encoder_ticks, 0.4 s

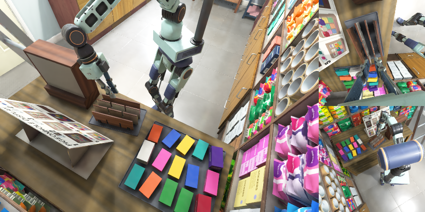R joints -24 44 -8 73 24 74 54, 533 265 1058, -23 24 -94, -72 -70 -1, 19. Torso joints 436. Base. Camera 640 775 1656, -35 -46 -82, -85 52 7
1773,2546,1953,2882,2326,2887,2665,19,436,0,0,2048

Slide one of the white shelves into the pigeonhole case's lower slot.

1776,2579,1961,2913,2334,2826,2643,19,436,0,0,2048
